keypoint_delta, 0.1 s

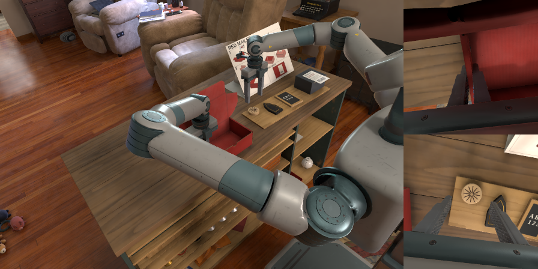R 177 754 1094, 0 100 0, 77 0 63, 78. L -70 815 786, 0 100 0, 78 0 63, 9. Base. Camera 863, -7 66 74, 99 10 0

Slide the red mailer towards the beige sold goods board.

R502542500 L503512501494500496507500507 B500500500
